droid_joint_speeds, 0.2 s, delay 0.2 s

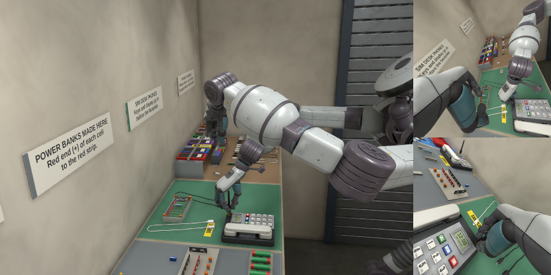R joints 118 20 -96 94 60 -64 54, 780 127 70, -2 -7 -100, 89 45 -5, 5, tips 21 44 153, 33 68 154, 9 70 154. L joints 133 50 -81 82 112 -78 -25, 799 248 384, 0 0 -100, -50 87 0, 10, tips 24 -37 133, 26 -80 136, 9 -55 93. Torso joints 413. Base. Camera 599 1330 773, 20 -93 -31, -98 -20 -4

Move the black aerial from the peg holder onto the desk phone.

[-0.07, -0.42, 0.07, -0.39, 0.05, -1.20, 1.67, 1.00, 0.000, 0.000, 0.000, 0.000, 0.000, 0.000, 0.000, 0.000, 0.000, 0.00, 0.00, 0.00, 0.01, 0.00, 0.00, 0.01, 0.92, 0.000, 0.000, 0.000, 0.000, 0.000, 0.000, 0.000, 0.000, 0.000, 0.003, 0.000, 0.000, 0.00]
